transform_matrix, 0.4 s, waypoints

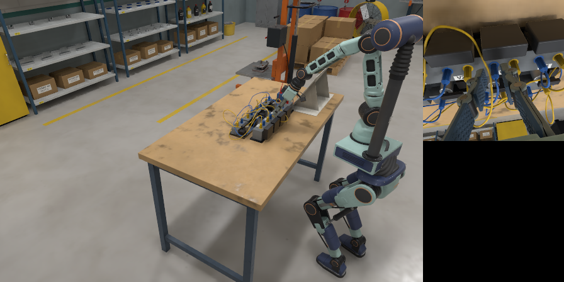R 492 179 126, 41 22 -89, -47 88 0, 26. Base. Camera -559 1472 944, 67 -51 -53, -62 -79 -2
matrix: -0.783 -0.466 0.412 0.492 -0.413 0.885 0.216 0.179 -0.465 -0.001 -0.885 0.126; gripper: 0.026
base: 0.000 0.000 0.000

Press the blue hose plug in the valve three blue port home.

matrix: -0.783 -0.467 0.410 0.492 -0.413 0.884 0.219 0.179 -0.465 0.002 -0.885 0.124
